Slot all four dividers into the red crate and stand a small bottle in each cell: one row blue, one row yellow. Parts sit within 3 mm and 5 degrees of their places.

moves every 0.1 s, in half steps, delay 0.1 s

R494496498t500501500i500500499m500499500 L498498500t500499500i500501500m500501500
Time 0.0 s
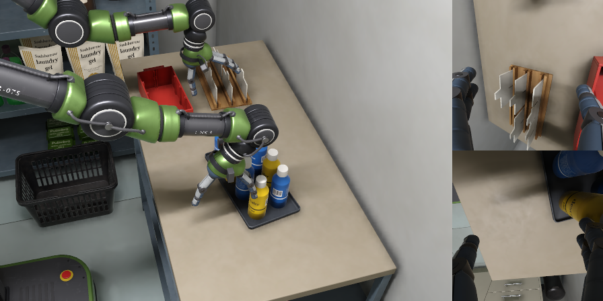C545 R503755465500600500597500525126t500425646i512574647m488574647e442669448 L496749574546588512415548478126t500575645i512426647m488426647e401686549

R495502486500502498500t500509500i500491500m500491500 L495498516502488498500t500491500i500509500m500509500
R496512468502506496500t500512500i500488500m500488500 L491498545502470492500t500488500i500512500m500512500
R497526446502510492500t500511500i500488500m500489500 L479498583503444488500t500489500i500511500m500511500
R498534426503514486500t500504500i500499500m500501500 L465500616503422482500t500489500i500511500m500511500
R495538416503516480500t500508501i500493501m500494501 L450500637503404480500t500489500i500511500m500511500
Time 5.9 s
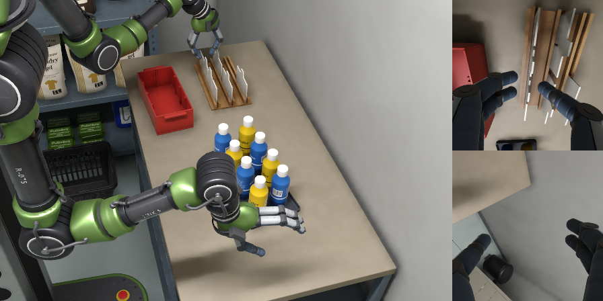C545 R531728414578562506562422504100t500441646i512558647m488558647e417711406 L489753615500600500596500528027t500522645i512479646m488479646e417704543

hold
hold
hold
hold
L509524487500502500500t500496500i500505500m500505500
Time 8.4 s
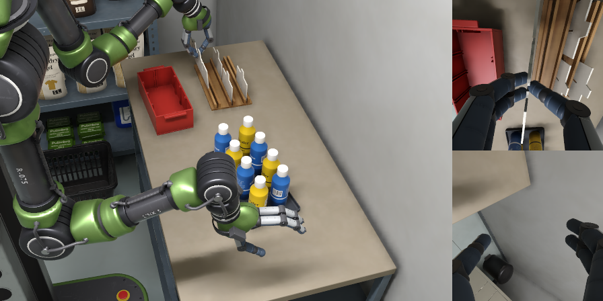C545 R530728414578562505562422504100t500441646i512558647m488558647e417711406 L474744599500600501595499532000t500509645i512494647m488494646e405710527

L388512406
L409514423498496500500
L435512444
L462508466
hold
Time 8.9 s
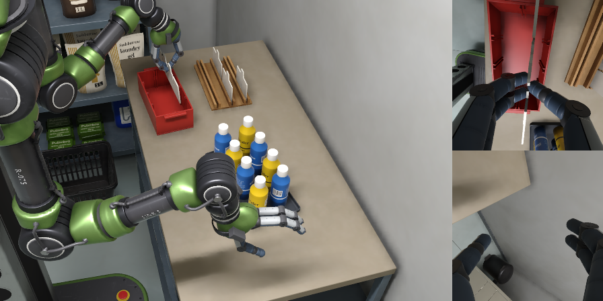C545 R530728413578562506562422504100t500441646i512558647m488558647e417711406 L457746584500600500594500534000t500509645i512494647m488494646e391711509

hold
hold
hold
hold
L496500498499500510500
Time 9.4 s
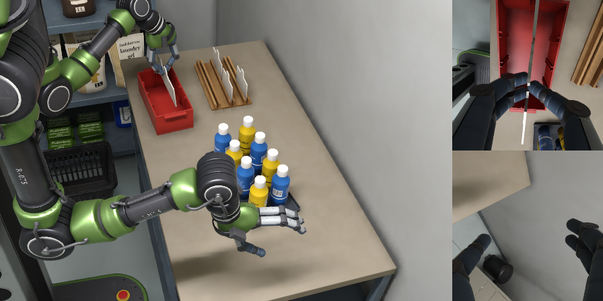C545 R530728414578562506562422504100t500441646i512558647m488558647e417711406 L456747583500600500594500534000t500509645i512494647m488494646e391711509

L496502498497498516500
L498510498497500516500
L498518498
L498528498
L498538498
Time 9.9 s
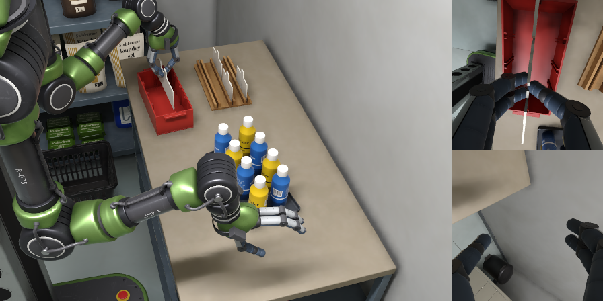C545 R530728414578562506562422504100t500441646i512558647m488558647e417711406 L456750583492600498594508534000t500509645i512494647m488494646e392711511

L498552498
L498566498
L498574498
L498574500
L498562500
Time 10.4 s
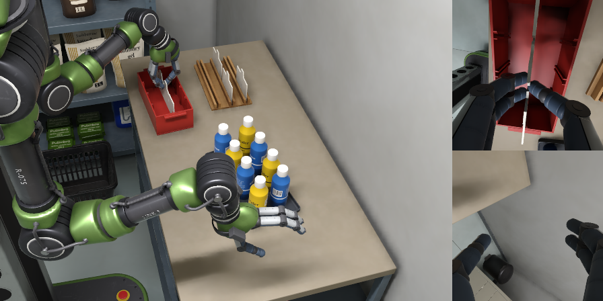C545 R530728414578562506562422504100t500441646i512558647m488558647e417711406 L456763583492600498594509534000t500509645i512494647m488494646e391711510

L496544500
L496524498
hold
L498502498
hold
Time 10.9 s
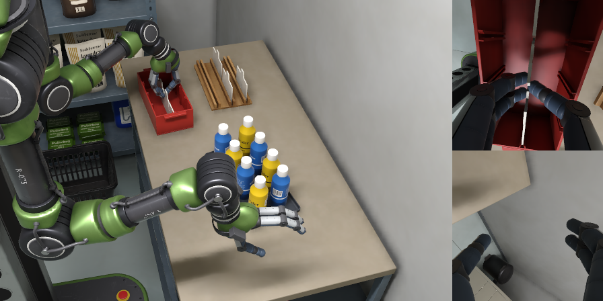C545 R530728414578562506562422504100t500441646i512558647m488558647e417711406 L456769583492600498594508534000t500510645i512493647m488494646e391711509

hold
Lt500496499i500503499m500503499
L498498498t500501500i500501500m500500501
L498496498t500502500i500498500m500498500
L498492500t500503500i500497500m500497500
L498472500t500503500i500496500m500496500
L500446502t500508500i500490500m500491500
L506410504500500498500t500510500i500487500m500487500
L519390509500502496500
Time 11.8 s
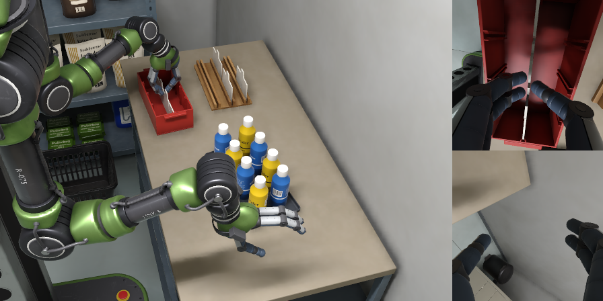C545 R530728414578562506562422504100t500441646i512558647m488558647e417711406 L456763583492600498594508534012t500516645i512487647m488488647e391711510

L550400525500504496500
L583430541502504496500
L611472556502504494500
L624506563502506494500
L630524564500506492500
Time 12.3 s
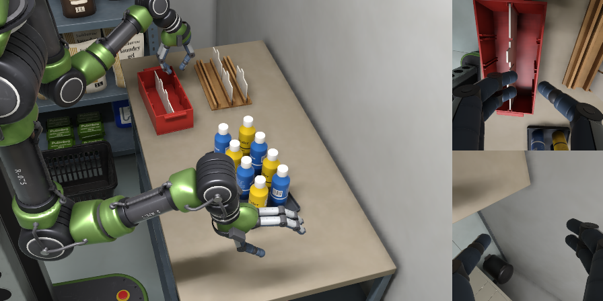C545 R530728413578562506562422504100t500441646i512558647m488558647e417711406 L471748591495600499595505532027t500522645i512478647m488478647e403710524

L630530564502506492500
L624530561502504492500
L616530557502504494500
L595524546
L570518534502502496500
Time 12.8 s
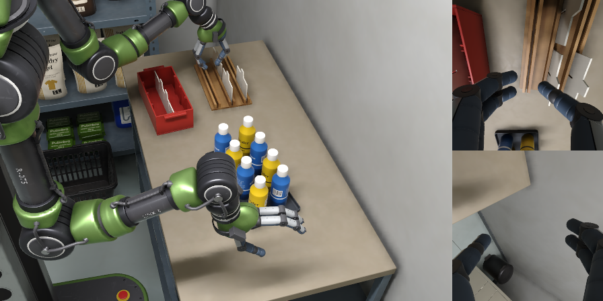C545 R530728414578562506562422504100t500441646i512558647m488558647e417711406 L497755604499600499596501528027t500522645i512478647m488478647e421703540

L539510518
hold
hold
hold
hold
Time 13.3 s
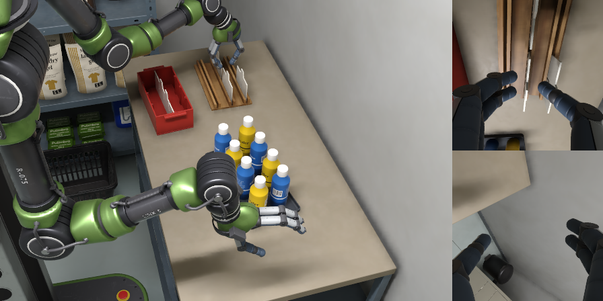C545 R530728414578562506562422504100t500441646i512558647m488558647e417711406 L505757608500600500596500528027t500522645i512478647m488478647e425701543

hold
hold
hold
L500498500
hold
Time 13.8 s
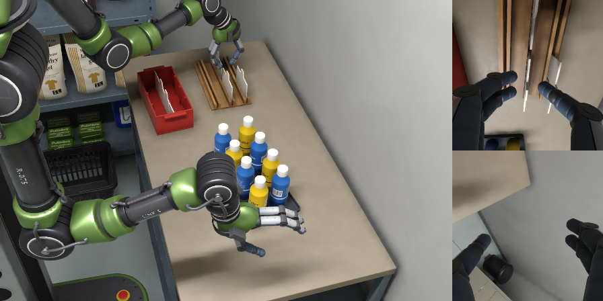C545 R530728414578562506562422504100t500441646i512558647m488558647e417711406 L505757608500600500596500528027t500522645i512478647m488478647e425701543

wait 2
L498518498500502500500t500495500i500506500m500505500
L498536496
L498548496t500495500m500505500
L498544496t500495500i500506500m500505500
L498536498t500495500i500506500m500505500
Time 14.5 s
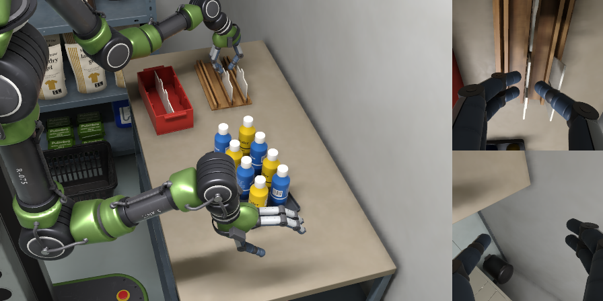C545 R530728414578562506562422504100t500441646i512558647m488558647e417711406 L505764608500600500596500527016t500517645i512484647m488483647e425701543

L498528498t500495500i500506500m500505500
L498516498t500495500i500506500m500505500
Lt500495500i500506500m500505500
Lt500495500i500506500m500506500
Lt500495500m500506500
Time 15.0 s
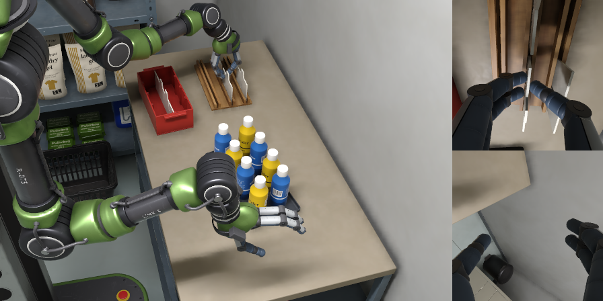C545 R530728414578562506562422504100t500441646i512558647m488558647e417711406 L505768608500600500596500527002t500510646i512492647m488491647e425701544

Lt500499500i500502499m500503500
L498494498t500496498i500504498m500502499
L498472498t500493496i500507496m500504497
L498440498500504500500t500491495i500508496m500506496
L496404496500516500500m500506497
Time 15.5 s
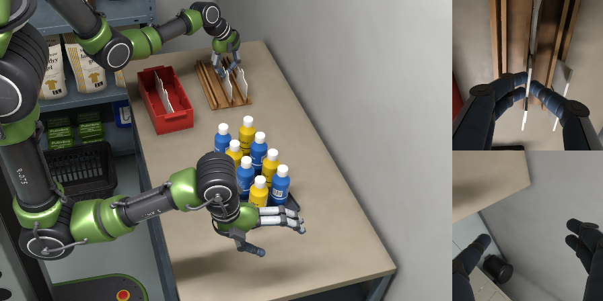C545 R530728414578562506562422504100t500441646i512558647m488558647e417711406 L505764608500600500596500526000t500509645i512493647m488492646e425701543

L492386492502536500500i500508497
L477396483508564496500t500492497
L464420472515590489500
L454448463523606485500
L450466461531612482500
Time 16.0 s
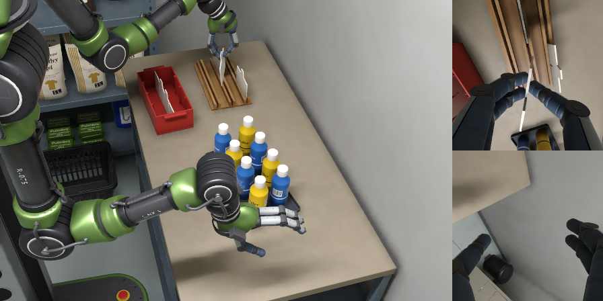C545 R530728414578562506562422504100t500441646i512558647m488558647e417711406 L500745604506600507598495479000t500508645i512494647m488492646e421703542

L450478461537612484500
L452484461543612485500
L454488461550610491500
L456492461554608495500
L456494463558606501500
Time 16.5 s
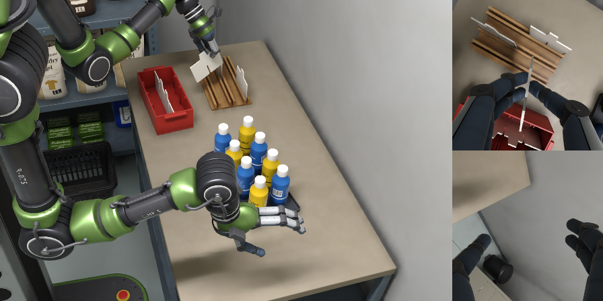C545 R530728414578562506562422504100t500441646i512558647m488558647e417711406 L490741596530591527545512411000t500508645i512493647m488492646e411708533

L458496464562602504500
L458496464569598508500
L458498464571596512500
L458498464573592518500
L458498466574590524500
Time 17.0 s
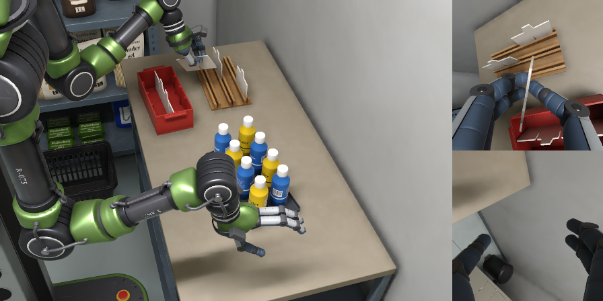C545 R530728414578562506562422504100t500441646i512558647m488558647e417711406 L482740590547578541484554417000t500508645i512493647m488492646e401711521

L460496468570588534500
L460496468565586544500
L460496468557584553500
L460496468551584557500
L460496470544586564500
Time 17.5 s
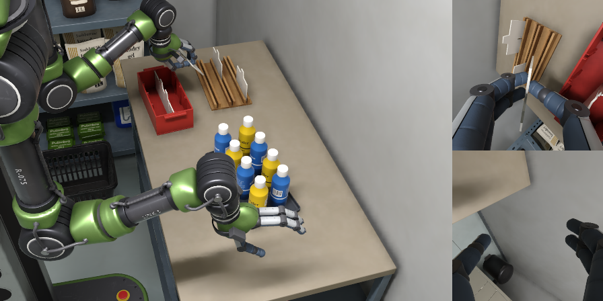C545 R530728414578562506562422504100t500441646i512558647m488558647e417711406 L474740583552574543427565476000t500508645i512493647m488492646e392711512

L460496468536588568500
L458496468528592570500
L456498467522594571500
L454500467518598567500
L452502463514600563500
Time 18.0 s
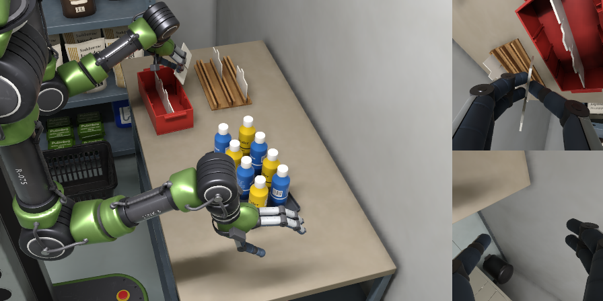C545 R530728414578562506562422504100t500441646i512558647m488558647e417711406 L465740576536588529413521545000t500508645i512493647m488492646e388711511

L448506461510602560500
L448510461503598554500
L458512470493578547500
L473514482482552539500
L485514491478534533500
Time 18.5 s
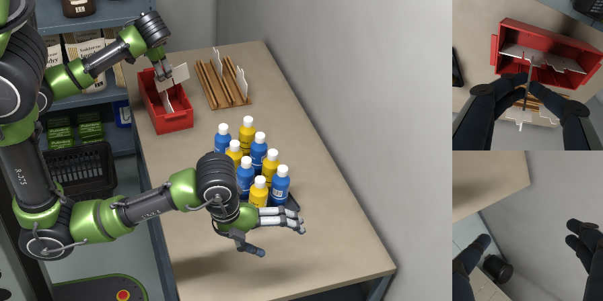C545 R530728413578562506562421504100t500441646i512558647m488558647e417711406 L456742568514598512455495589000t500508645i512494647m488492646e382710508

L492514494476524529500
L494508496483516521500
hold
hold
hold
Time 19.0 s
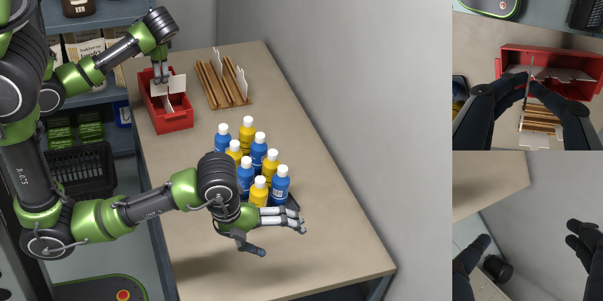C545 R530728414578562506562422504100t500441646i512558647m488558647e417711406 L455744567500600500466500594000t500508645i512494647m488492646e387711510

hold
L498500500
L498510500496496498500
L498524502488490493500
L498538502483488491500
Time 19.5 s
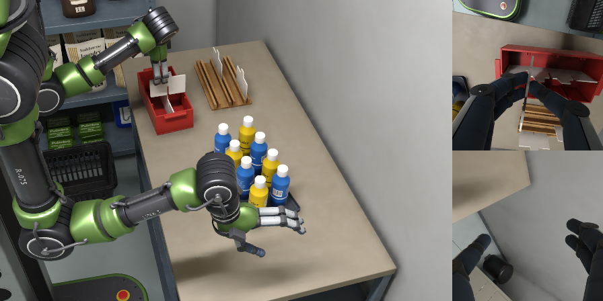C545 R530728414578562506562422504100t500441646i512558647m488558647e417711406 L454746567503600496463504593000t500508645i512494647m488492646e388711510

L496544502
L496552500
L498562498498498500500
L498572498
L498578498
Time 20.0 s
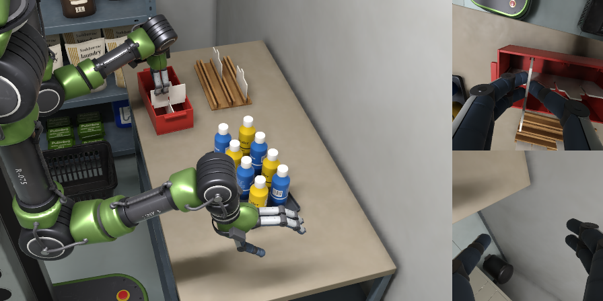C545 R530728414578562506562422504100t500441646i512558647m488558647e417711406 L454758568504600492460509591000t500508645i512493647m488492646e387711509

L498572498
L498556498
L498536500
hold
hold
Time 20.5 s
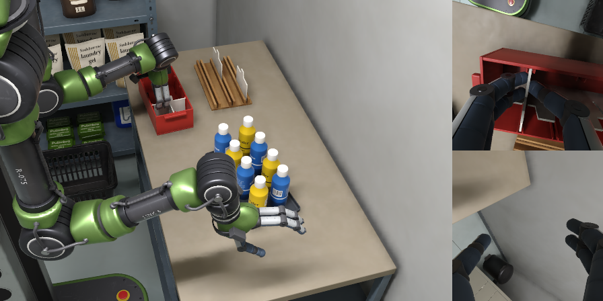C545 R530728414578562506562422504100t500441646i512558647m488558647e417711406 L454769568504600492460509591000t500508645i512493647m488492646e386710509

hold
Lt500494498i500506498m500505498
L498498498t500498499i500502499m500502499
Lt500501500i500499500m500499500
L498492500t500502500i500498500m500498500
L498470500504500496500t500503500i500497500m500497500
L498440500508496492500t500504500i500496500m500496500
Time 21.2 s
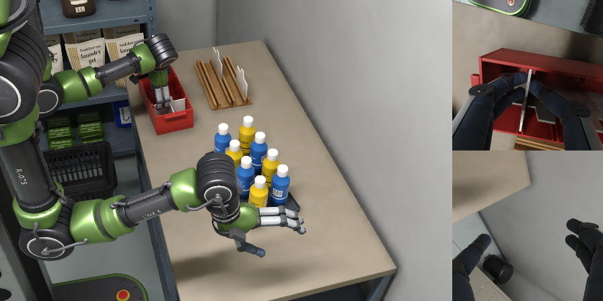C545 R530728414578562506562422504100t500441646i512558647m488558647e417711406 L454767568505600493460509591003t500511645i512491647m488490647e386710509

L502412502513478483500t500512500i500487500m500488500
L510398507516454473500
L527414518516426465500
L544442529512408459500
L552470537505398456500
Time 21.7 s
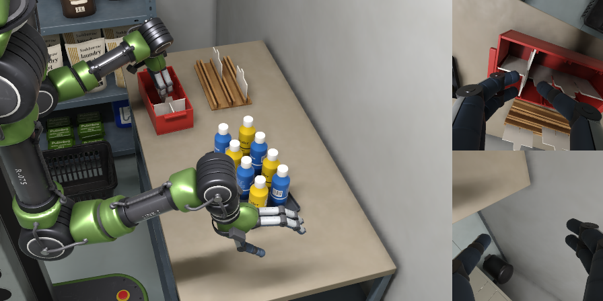C545 R530728413578562506562421504100t500441646i512558647m488558647e417711406 L458751570521598506437509577026t500522645i512479647m488479647e386710509

L554486537501394452500
L550494537495396446500
L546500533489398443500
L544502531482400441500
L544504531475402443500
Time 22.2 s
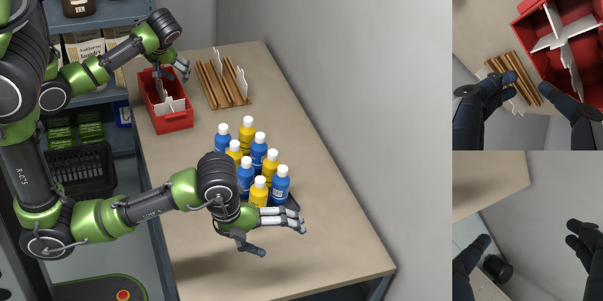C545 R530728414578562506562422504100t500441646i512558647m488558647e417711406 L470748578543585529410541514027t500523645i512478647m488478647e392711512

L544506531465404450500
L544506531457406456500
L544508531450408465500
L544506531446408469500
L544504531442406475500
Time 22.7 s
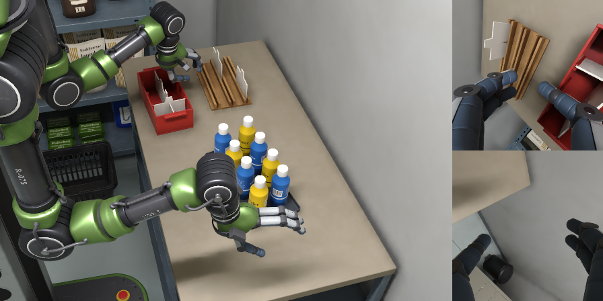C545 R530728414578562506562422504100t500441646i512558647m488558647e417711406 L480750585545580539443560444027t500523645i512478647m488478647e401711519

L542504532439404482500
L542504532437404490500
L544504531438402496500
L546504531440398502500
L546504531444396505500
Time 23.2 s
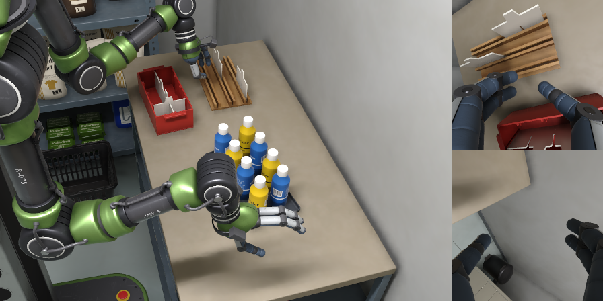C545 R530728414578562506562422504100t500441646i512558647m488558647e417711406 L490752592527593527513524404027t500523645i512478647m488478647e413707533

L546504533449394511500
L548506533453392513500
L550506533459390518500
L552506533467390518500
L554506535477390513500
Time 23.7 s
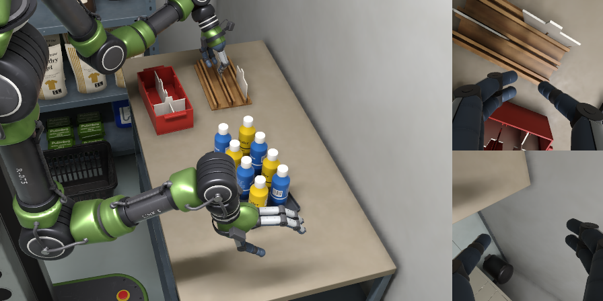C545 R530728414578562506562422504100t500441646i512558647m488558647e417711406 L499754599505600507574501433027t500523645i512478647m488478647e425701545

L556508537488390505500
L558508539496392498500
L560508540502396496500
L554506537502414496500
L546506531504436498500
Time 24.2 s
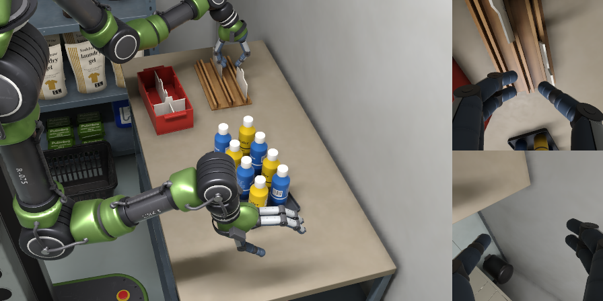C545 R530728414578562506562422504100t500441646i512558647m488558647e417711406 L512756608499600499600501505027t500523645i512478647m488478647e432697548

L529504518504464498500
hold
hold
hold
L496496498500500500500
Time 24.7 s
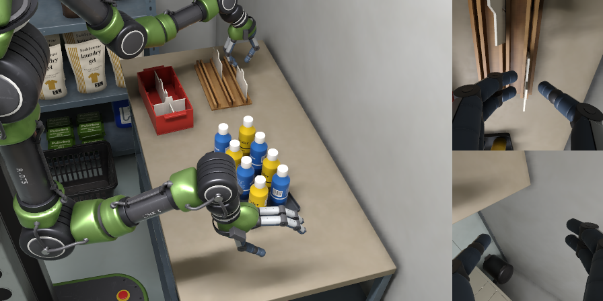C545 R530728414578562506562422504100t500441646i512558647m488558647e417711406 L517757611501600500596499527027t500523645i512478647m488478647e434695549

hold
hold
L498518498t500496500i500506499m500505500
L498536498500500502500
L498548498t500496500m500505500
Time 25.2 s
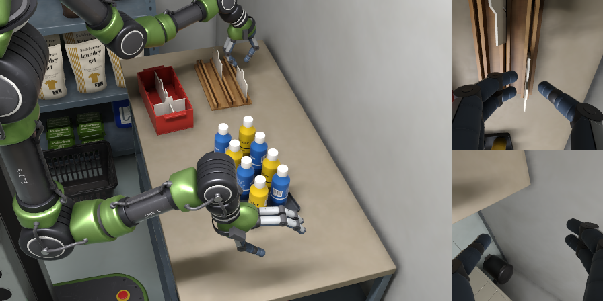C545 R530728414578562506562422504100t500441646i512558647m488558647e417711406 L517758611500600500596500527024t500521645i512481647m488480647e434695549

L498546498t500496500i500505500m500505500
L498538498t500496500i500504500m500505500
L496528498t500496500i500504500m500505500
L498516498t500496500i500505500m500505500
Lt500496500i500505500m500505500
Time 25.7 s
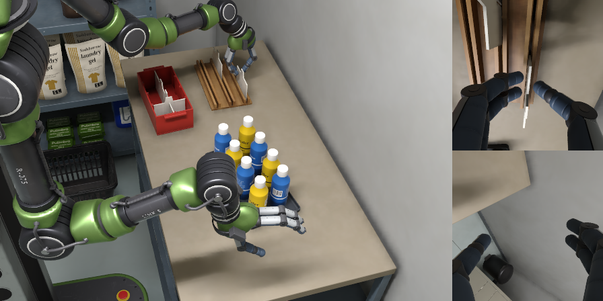C545 R530728414578562506562422504100t500441646i512558647m488558647e417711406 L516767611500600500596500527010t500515645i512488646m488488647e436694550

Lt500496500i500505500m500505500
Lt500496500i500505500m500505500
Lt500496500i500505500m500505500
L498492498t500495500m500504500
L498470498t500498499i500501499m500502499
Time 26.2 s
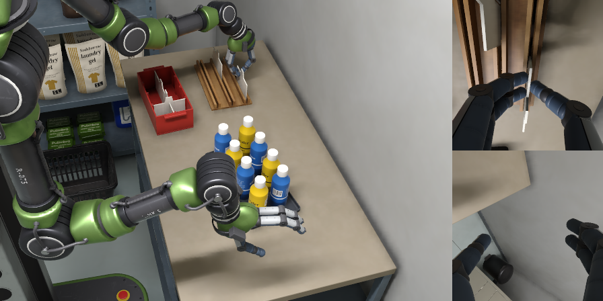C545 R530728414578562506562422504100t500441646i512558647m488558647e417711406 L517767611500600500596500527000t500510646i512493647m488493647e436694550

L498440498500502500500t500495497i500504497m500504497
L494404496500516500500t500492495i500506496m500507496
L486384493500534500500t500492496i500506497
L469392486506564496500
L451416477513590489500i500506498
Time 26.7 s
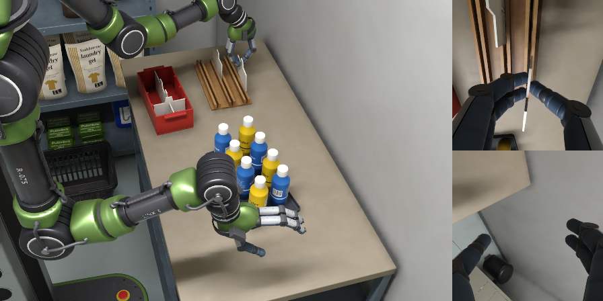C545 R530728414578562506562422504100t500441646i512558647m488558647e417711406 L515752610500600500599500515000t500509644i512494646m488493646e433696549

L438446472523606485500
L434464468531612482500
L436476468537614482500
L438484470543614485500
L440490469550612491500
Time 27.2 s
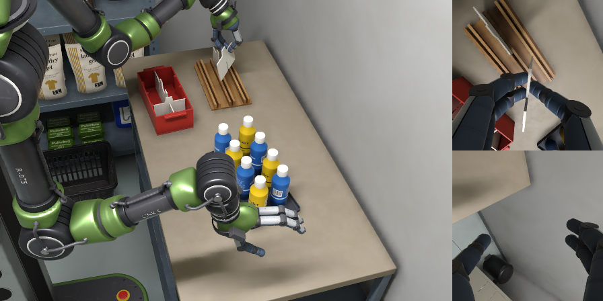C545 R530728414578562506562422504100t500441646i512558647m488558647e417711406 L502741604519597518576497435000t500509644i512494646m488493646e421703543

L440494471554608497500
L442496471558606501500
L444498471562602506500
L444498471569598510500
L446498471573596516500
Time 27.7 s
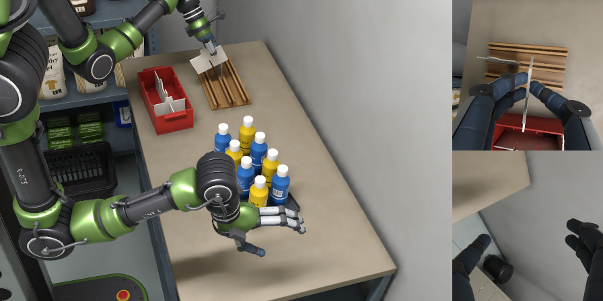C545 R530728414578562506562422504100t500441646i512558647m488558647e417711406 L492740600537586534517530406000t500509644i512494646m488493646e411708533

L446498471570594524500
L448498473568590534500
L448498473566586540500
L448498475565584544500
L448496475555586553500
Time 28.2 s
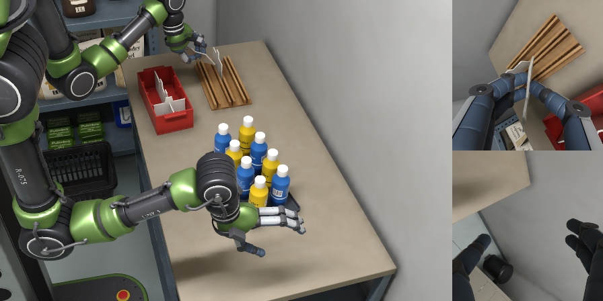C545 R530728414578562506562422504100t500441646i512558647m488558647e417711406 L481740595549574546452567443000t500509644i512493646m488493646e401711520

L449494477546586563500
L449494477536588572500
L447496477528590574500
L445496477520592575500
L442498475516596571500
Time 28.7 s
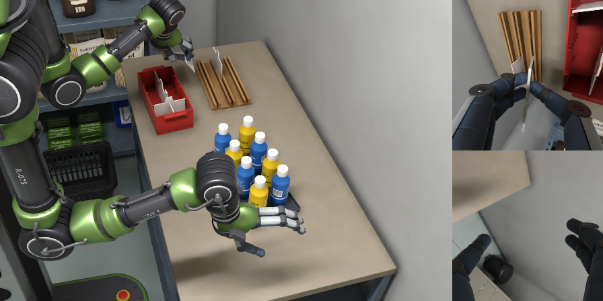C545 R530728414578562506562422504100t500441646i512558647m488558647e417711406 L470739590540583539409540509000t500509644i512493646m488493646e398711516

L438498474510600568500
L436500472506604564500
L430506470499604558500
L432510472495600552500
L445512479488576541500
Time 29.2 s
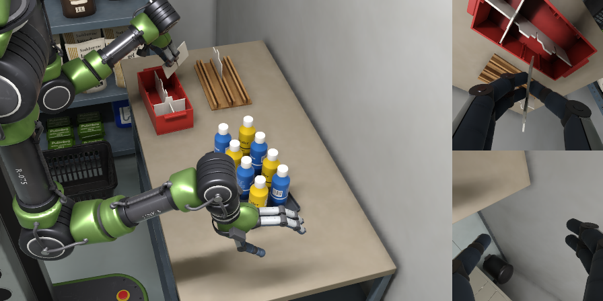C545 R530728414578562506562422504100t500441646i512558647m488558647e417711406 L457740583520596520433498574000t500509644i512493646m488493646e389711510

L463514486482552531500
L480514493477532525500
L488514497477524523500
L492510498485516517500
hold
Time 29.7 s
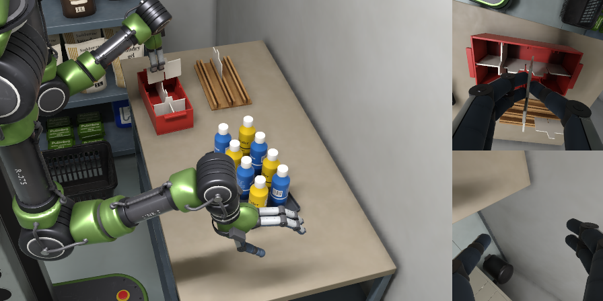C545 R530728414578562506562422504100t500441646i512558647m488558647e417711406 L450744581501600501464499593000t500509644i512494646m488493646e391711511

R496498498 L494500498
hold
hold
hold
L498502500488500493500
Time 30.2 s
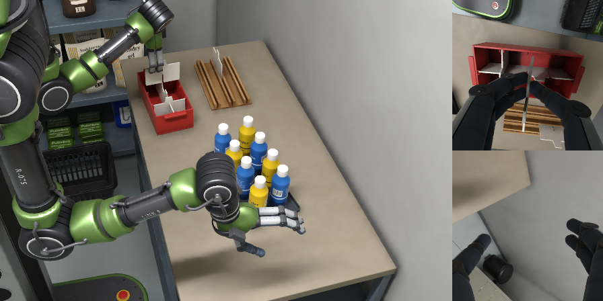C545 R530728413578562506562422504100t500441646i512558647m488558647e417711406 L450744580500600500465499594000t500509644i512494646m488493646e391711511

L496506502479500489500
L496518502479500489500
L496530500
L498540498
L498546498
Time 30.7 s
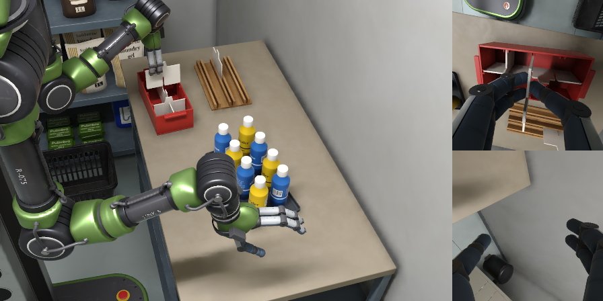C545 R530728414578562506562422504100t500441646i512558647m488558647e417711406 L450747581505599490465511593000t500509644i512493646m488493646e392711512

L498558498
L498568498
L498578498
L498578498
L498564498
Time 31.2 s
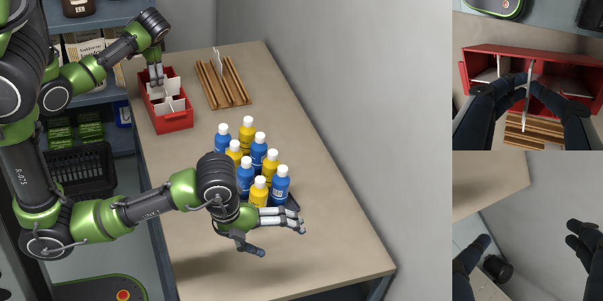C545 R530728414578562506562422504100t500441646i512558647m488558647e417711406 L450763580505599490465511593000t500509644i512494646m488493646e391711510

L498546498
L498526498
hold
hold
Lt500494498i500507497
